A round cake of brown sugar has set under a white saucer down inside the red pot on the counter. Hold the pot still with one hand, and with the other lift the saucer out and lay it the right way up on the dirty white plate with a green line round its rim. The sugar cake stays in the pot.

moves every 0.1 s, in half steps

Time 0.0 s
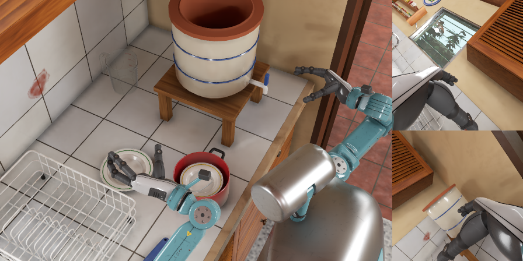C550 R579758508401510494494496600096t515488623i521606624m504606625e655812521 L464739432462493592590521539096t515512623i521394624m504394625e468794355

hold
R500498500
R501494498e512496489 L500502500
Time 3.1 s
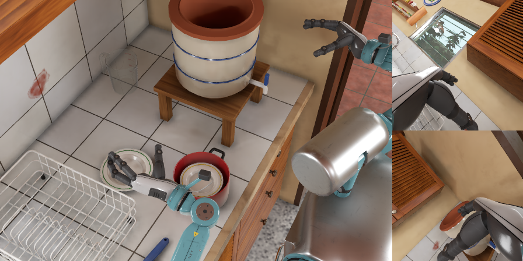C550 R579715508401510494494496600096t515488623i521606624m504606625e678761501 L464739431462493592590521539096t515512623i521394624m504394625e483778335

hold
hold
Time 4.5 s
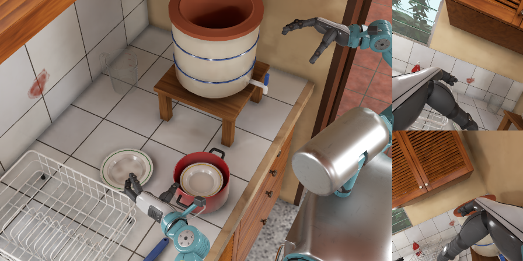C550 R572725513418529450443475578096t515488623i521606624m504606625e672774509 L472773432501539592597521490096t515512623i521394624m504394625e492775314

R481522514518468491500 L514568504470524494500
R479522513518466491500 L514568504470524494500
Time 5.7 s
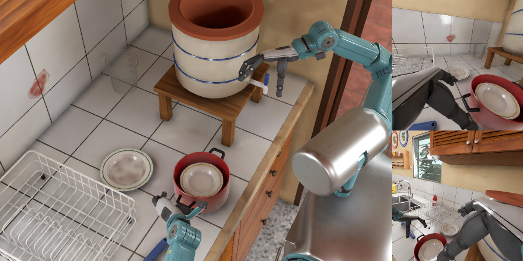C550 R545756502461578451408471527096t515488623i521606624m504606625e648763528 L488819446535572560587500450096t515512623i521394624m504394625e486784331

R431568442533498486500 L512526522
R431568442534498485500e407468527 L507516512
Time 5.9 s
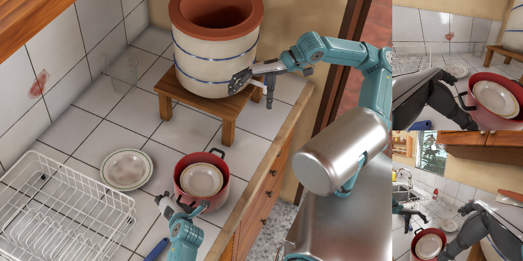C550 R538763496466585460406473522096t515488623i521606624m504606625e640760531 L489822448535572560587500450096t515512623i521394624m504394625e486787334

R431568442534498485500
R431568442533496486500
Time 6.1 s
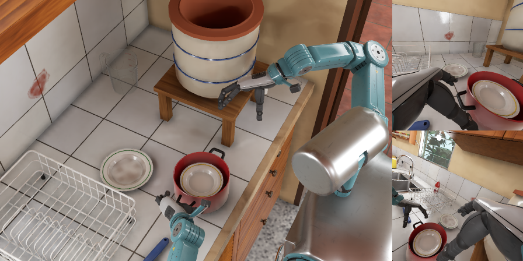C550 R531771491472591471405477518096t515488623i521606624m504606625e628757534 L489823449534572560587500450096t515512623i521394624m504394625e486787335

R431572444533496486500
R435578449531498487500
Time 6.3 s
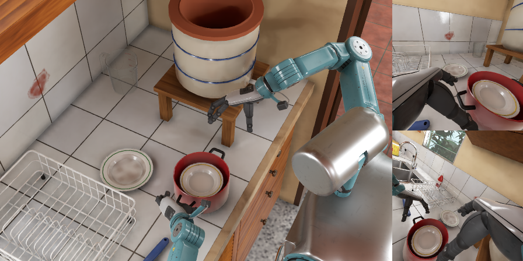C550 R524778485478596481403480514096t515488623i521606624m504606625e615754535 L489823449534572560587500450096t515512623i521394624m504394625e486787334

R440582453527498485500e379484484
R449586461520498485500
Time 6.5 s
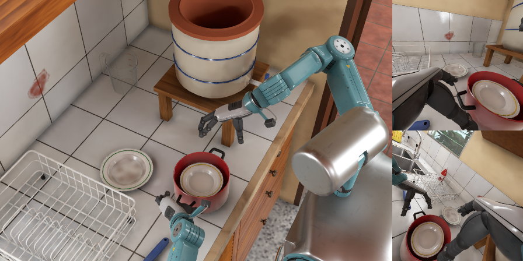C550 R518787480483598491402484511096t515488623i521606624m504606625e602753533 L489823449534572560587500450096t515512623i521394624m504394625e486787334

R455586470517498485500
R465584481512500486500
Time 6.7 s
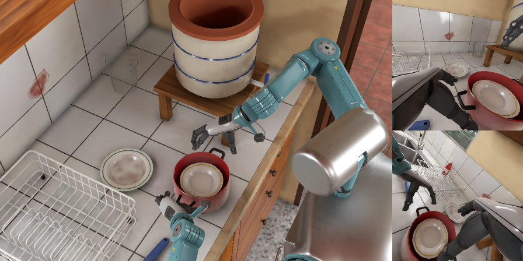C550 R513796477489599497401489510096t515488623i521606624m504606625e592753531 L489823449534572560587500450096t515512623i521394624m504394625e486787334

R475578488508500488500
R483568493504500491500
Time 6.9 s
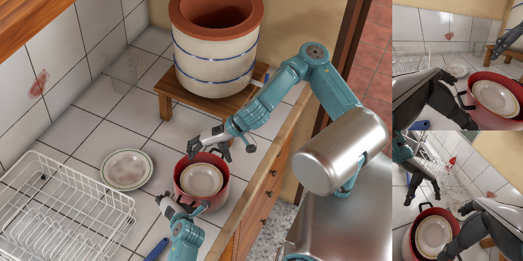C550 R510805476494600500401494510096t515488623i521606624m504606625e586756529 L489823449534572560587500450096t515512623i521394624m504394625e486787334

R488558497501500491500e475516490
R491546499500500493500e484512494
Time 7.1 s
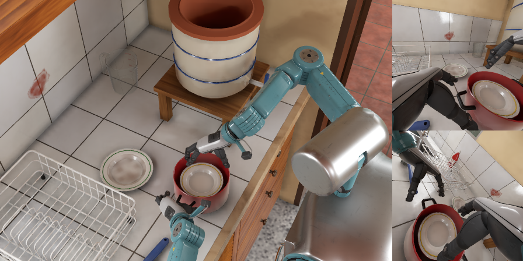C550 R509811476497600500400497510096t515488623i521606624m504606625e583758528 L489823449534572560587500450096t515512623i521394624m504394625e486787334

R494534501499500494500
R497520501
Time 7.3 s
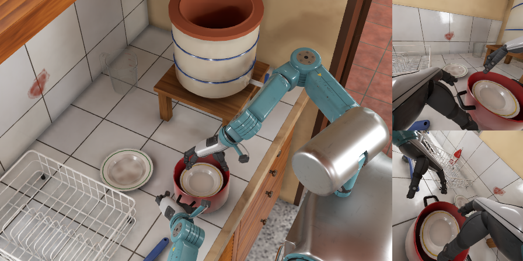C550 R508815475500600500400500510096t515488623i521606624m504606625e582760528 L489823449534572560587500450096t515512623i521394624m504394625e486787334

hold
R500500500
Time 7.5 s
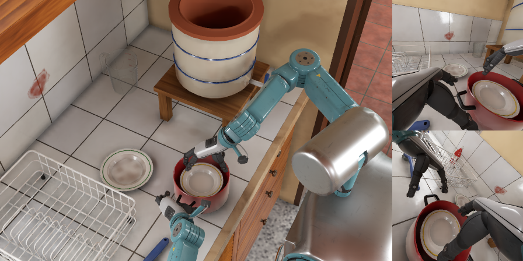C550 R508816476500600500400500510096t515488623i521606624m504606625e582760528 L489823449534572560587500450096t515512623i521394624m504394625e486787334

hold
hold
R500506500 L504508508t500495501i500505501m500506500
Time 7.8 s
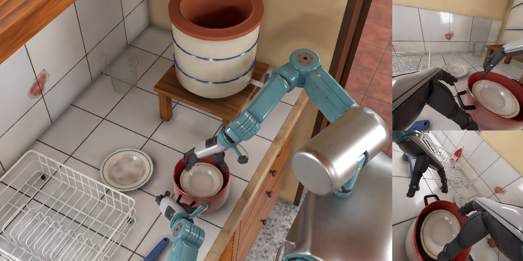C550 R508816476500600500400500510096t515488623i521606624m504606625e582760528 L489823449534572560587500450096t515512623i521394624m504394625e486787334

R500512500 L509516516t500489501i500511501m500511500
R500516500 L510520517t500489501i500512501m500512500
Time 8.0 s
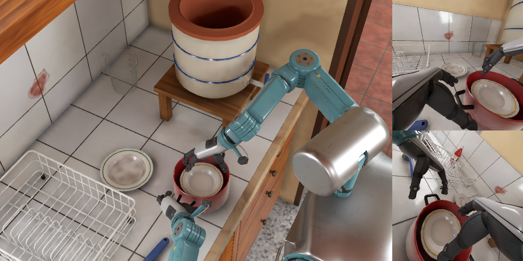C550 R508817476500600500400500510096t515488623i521606624m504606625e582761528 L490824450534572560587500450092t515507624i521400625m504399625e486789336

R500514500 L507516514t500488500i500512500m500512500
R501512498 L506512509t500488500i500511500m500512500
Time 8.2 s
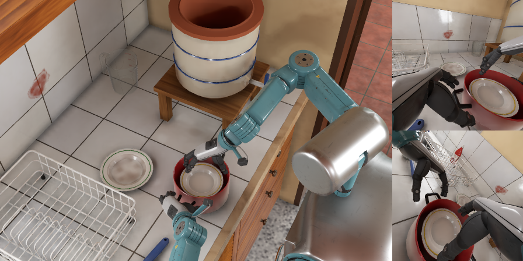C550 R508818476500600500400500510096t515488623i521606624m504606625e582762528 L491826452534572560587500450077t515500624i521408626m504407625e486790338

R501510498 L504506505t500488500i500511500m500512500
R500508500 Lt500487500i500511500m500512500
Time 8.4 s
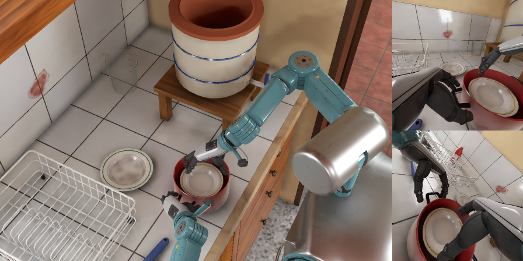C550 R508820475500600500400500510096t515488623i521606624m504606625e582763528 L492827452534572560587500450062t515492624i521415626m504415625e486791338

Lt500489500i500511500m500511500
L500502500t500499500i500500499m500499500
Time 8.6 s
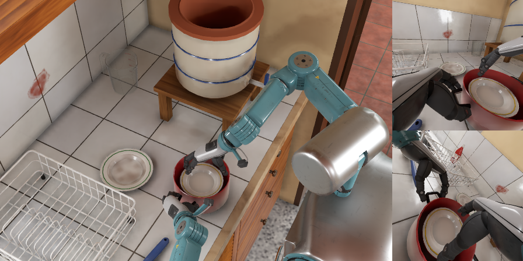C550 R508820476500600500400500510096t515488623i521606624m504606625e582763528 L492827452534572560587500451050t515485624i521421626m504421626e486791338

Lt500498500i500500499m500498500
Lt500492499i500503499m500500499
Lt500493499
Lt500489499i499509500m500506499
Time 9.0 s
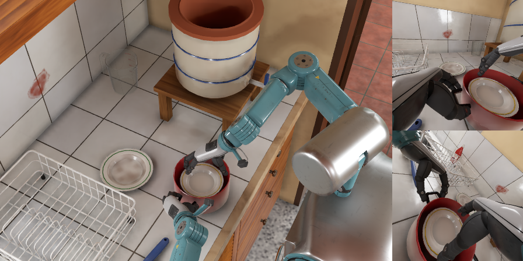C550 R508820475500600500400500510096t515488623i521606624m504606625e582763528 L492827452534572560587500450048t515484624i521421625m504420625e486791338

Lt501488498i499510499m500507499
Lt501487498i499510499
R501512498 Lt501486498i499510499m500507499
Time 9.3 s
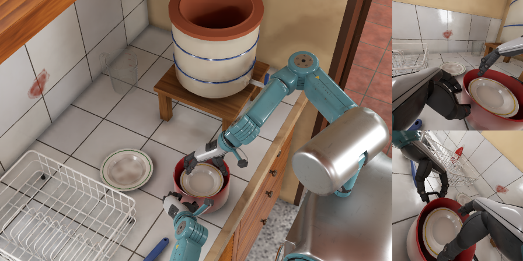C550 R508820476500600500400500510096t515488623i521606624m504606625e582763528 L492827452534572560587500450046t515483624i521423625m504421625e486791338

R503530499
R506542499 Lt500486498
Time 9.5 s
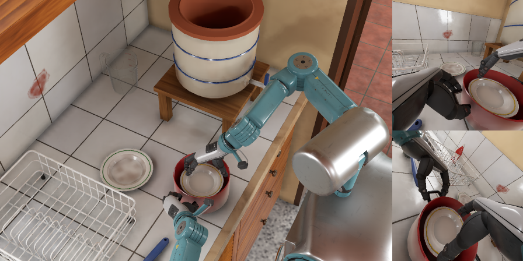C550 R508823475500600500400500510096t515488623i521606624m504606625e582765528 L492827452534572560587500450046t516483624i521424625m503421625e486791338

R504540501
R503530499
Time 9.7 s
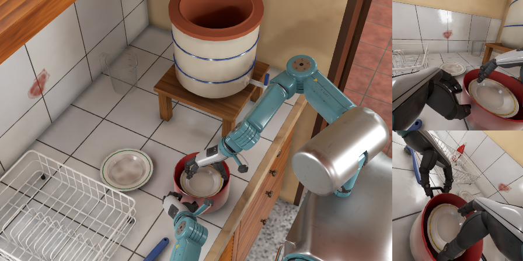C550 R509827475500600500400500510096t515489623i521606624m504606625e582767528 L492827452534572560587500450046t516483624i521424625m503422625e486791338

R500522500501500503500
R498516499501500506500t500498499
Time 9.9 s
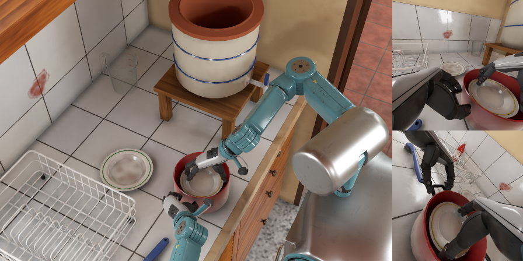C550 R509829475499600500400499510096t515489623i521606624m504606625e582769528 L492827452534572560587500450046t516483624i521424625m503422625e486791338

R496510499501500506500
R490508501501500506500
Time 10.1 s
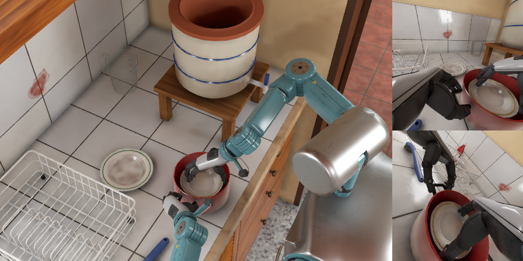C550 R508831475497600500400497509096t515487623i521606624m504606625e582770528 L492827452534572560587500450046t516483624i521424625m503422625e486791338

R484506502501500506500
R486504503501500506500
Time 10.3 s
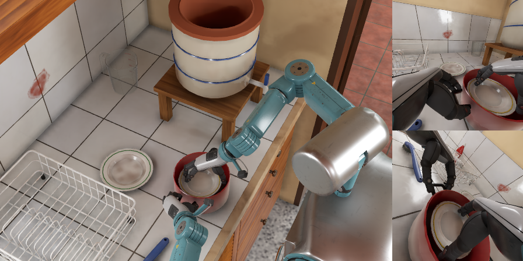C550 R507831475495600501401495510096t515487622i521606624m504606625e581771528 L492827452534572560587500450046t516483624i521424625m503422625e486791338

R492502502499500504500
R500502500t500501501
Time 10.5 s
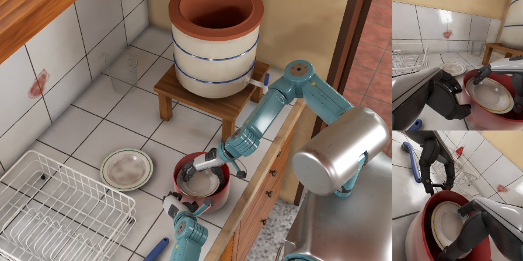C550 R506832476493600501401493509096t515487622i521606624m504606625e581771528 L492827452534572560587500450046t516483624i521424625m503422625e486791338

R510504499499500497500e503494502
R513504499e503492502
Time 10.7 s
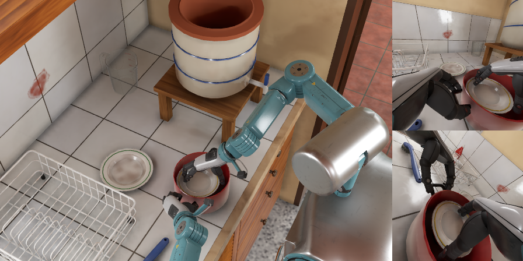C550 R507832476494600501401494509096t515487623i521606624m504606625e582771528 L492827452534572560587500450046t516483624i521424625m503422625e486791338

R508500498
R503500499
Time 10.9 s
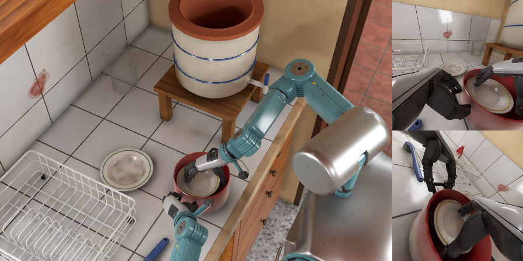C550 R508832475495600501401495509096t515488623i521606624m504606625e582771528 L492827452534572560587500450046t516483624i521424625m503422625e486791338

hold
hold
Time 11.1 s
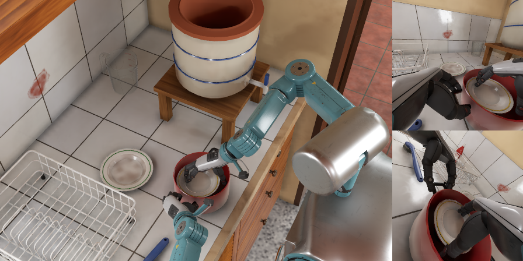C550 R508832475495600501401495509096t515488623i521606624m504606625e582771528 L492827452534572560587500450046t516483624i521424625m503422625e486791338

R509500501t500510501i500495501m500494500
R517500499501500503500t500516501i500489501m500489500
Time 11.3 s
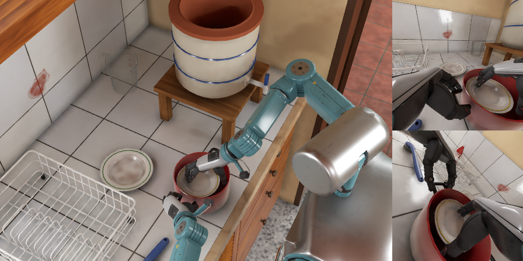C550 R509832475494600501401494509095t515493624i521602625m504603625e582771528 L492827452534572560587500450046t516483624i521424625m503422625e486791338

R517500499t500515501i500488501m500488500
R514500497t500513500i500488500m500488500
